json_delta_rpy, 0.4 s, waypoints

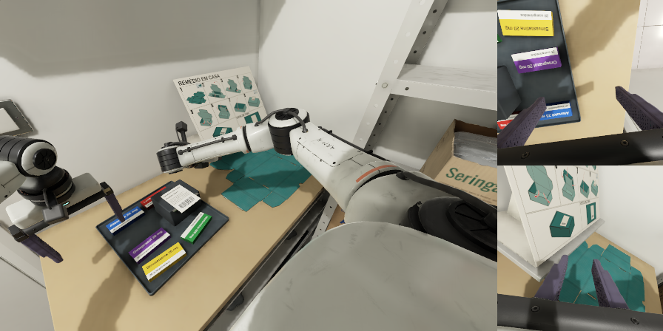R 612 -457 1006, 28 -88 -38, -89 -39 23, 44. L 610 -8 955, 17 1 -98, -8 100 0, 128. Base. Head -48 36. Camera 128 -65 1375, 54 -60 -59, -74 -67 0

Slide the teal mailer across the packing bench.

{"right": {"position": {"x": -57.3, "y": -71.9, "z": -64.9}, "rotation": {"roll": 28.2, "pitch": 1.3, "yaw": -19.7}, "grip": 0.00}, "left": {"position": {"x": 0.1, "y": 0.0, "z": -0.2}}, "head": {"pan": 0.1, "tilt": 0.0}}
